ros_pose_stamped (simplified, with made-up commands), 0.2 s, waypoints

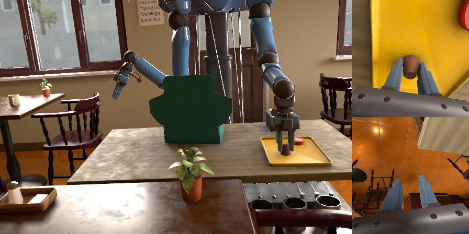R 208 -576 172, 16 -44 -88, 94 34 0, 34. L 714 194 29, 18 0 -98, -1 100 0, 31. Base. Camera 1871 -120 484, -96 -8 -26, -6 100 -7
right_pose: {position: {x: 0.2082, y: -0.5758, z: 0.1719}, orientation: {x: 0.555, y: 0.795, z: -0.141, w: 0.199}}
right_gripper: {position: 0.0338}
left_pose: {position: {x: 0.7137, y: 0.1936, z: 0.0290}, orientation: {x: -0.003, y: 0.996, z: 0.001, w: 0.088}}
left_gripper: {position: 0.0312}
base: {forward: 0.0000, left: 0.0000, turn_left: 0.000}

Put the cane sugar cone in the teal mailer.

right_pose: {position: {x: 0.2081, y: -0.5758, z: 0.1718}, orientation: {x: 0.555, y: 0.795, z: -0.141, w: 0.199}}
left_pose: {position: {x: 0.7137, y: 0.1930, z: 0.0443}, orientation: {x: -0.003, y: 0.996, z: 0.000, w: 0.089}}
left_gripper: {position: 0.0286}
base: {forward: 0.0000, left: 0.0001, turn_left: 0.000}
